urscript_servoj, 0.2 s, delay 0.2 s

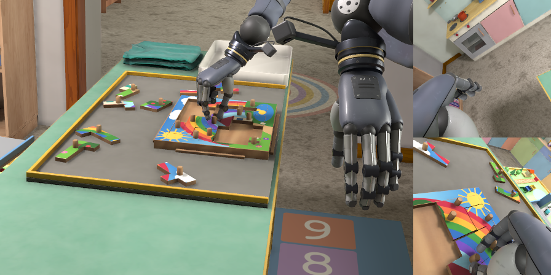R joints 21 85 -67 125 14 -28 66, 376 -315 53, 2 7 -100, 96 26 4, 7, tips 15 30 124, 15 61 126, 7 44 71, -10 41 63, -21 39 57. L joints 82 86 -90 135 55 -109 127, 360 430 231, 0 0 -100, -17 -99 0, 96, tips 15 12 123, 21 -106 124, 4 -106 125, -13 -107 122, -28 -104 102. Torso joints 721. Base. Camera 707 1185 595, -19 -91 -37, -98 19 5
servoj([0.3722, 1.4769, -1.1704, 2.1760, 0.2527, -0.4947, 1.1585]) # right
rq_move(236) # right
set_thumb([0.015, 0.030, 0.124]) # right
set_index([0.015, 0.061, 0.126]) # right
set_middle([0.007, 0.044, 0.071]) # right
set_ring([-0.010, 0.041, 0.063]) # right
set_little([-0.021, 0.039, 0.057]) # right
servoj([1.4348, 1.4991, -1.5704, 2.3638, 0.9639, -1.8940, 2.2102]) # left
rq_move(0) # left
set_thumb([0.015, 0.012, 0.123]) # left
set_index([0.021, -0.106, 0.124]) # left
set_middle([0.004, -0.106, 0.125]) # left
set_ring([-0.013, -0.107, 0.122]) # left
set_little([-0.028, -0.104, 0.102]) # left
set_torso([0.721])
set_base([0.000, 0.000, 0.0000])

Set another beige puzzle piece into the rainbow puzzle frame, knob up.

servoj([0.5077, 1.4547, -1.1528, 2.1273, 0.6592, -0.4946, 0.7398]) # right
rq_move(210) # right
set_thumb([0.015, 0.025, 0.124]) # right
set_index([0.015, 0.069, 0.126]) # right
set_middle([0.007, 0.044, 0.073]) # right
set_ring([-0.010, 0.041, 0.065]) # right
set_little([-0.021, 0.039, 0.059]) # right
servoj([1.4349, 1.4957, -1.5704, 2.3611, 0.9644, -1.8951, 2.2104]) # left
